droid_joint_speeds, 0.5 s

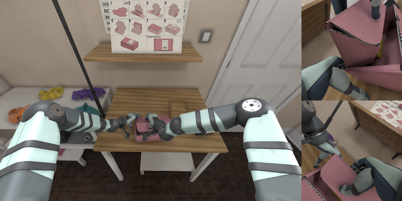R joints 107 19 53 110 21 47 -26, 546 16 910, 31 29 -91, 91 19 37, 47, tips 12 7 104, 18 66 105, 3 68 105, -11 67 102. L joints 107 19 19 90 -21 19 -55, 606 107 833, 28 -19 -94, -79 52 -33, 81, tips 12 10 103, 15 -93 103, 3 -89 105, -10 -90 102. Torso joints 717. Base. Head 0 42. Camera 138 1 1458, 74 0 -67, 0 -100 0

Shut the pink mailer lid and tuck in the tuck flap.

[-0.08, -0.16, -0.62, 0.02, -1.35, 0.37, -0.65, 0.56, 0.000, -0.007, 0.001, -0.001, 0.005, 0.000, 0.000, 0.003, 0.001, 0.000, 0.000, 0.000, 0.00, 0.00, 0.00, 0.00, 0.00, 0.00, 0.00, 0.00, 0.000, 0.000, 0.000, 0.003, 0.006, 0.002, 0.000, 0.000, 0.000, 0.000, 0.000, 0.000, 0.000, 0.000, 0.000, 0.000, 0.00, 0.00]
